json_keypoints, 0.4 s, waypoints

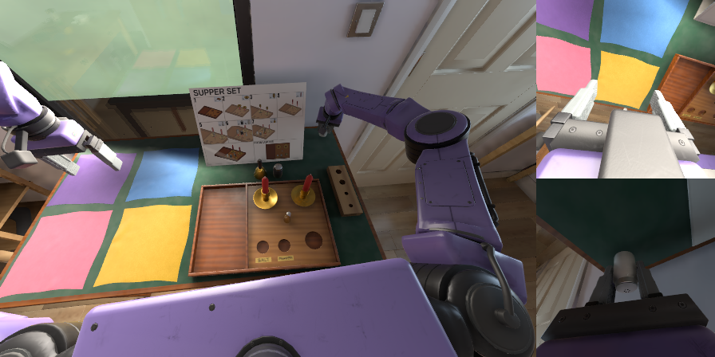R 706 -353 57, 31 -14 -94, 42 91 0, 37. L 441 387 265, 0 0 -100, 0 -100 0, 94. Base. Head -8 58. Camera 119 -10 629, 52 -7 -85, -14 -99 0
{"right": {"points": [668.5, -335.5, 169.3, 693.8, -378.5, 56.5, 717.8, -326.8, 56.6]}, "left": {"points": [441.4, 387.0, 384.8, 441.3, 329.9, 264.8, 441.2, 443.9, 264.8]}, "base": [0.0, 0.0, 0.000], "head": [-0.138, 1.011]}

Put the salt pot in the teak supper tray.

{"right": {"points": [563.5, -302.3, 290.9, 587.6, -343.5, 178.1, 611.3, -300.4, 178.1]}, "left": {"points": [440.7, 387.2, 385.0, 440.7, 330.1, 265.0, 440.7, 444.1, 265.0]}, "base": [0.2, 0.1, 0.000]}
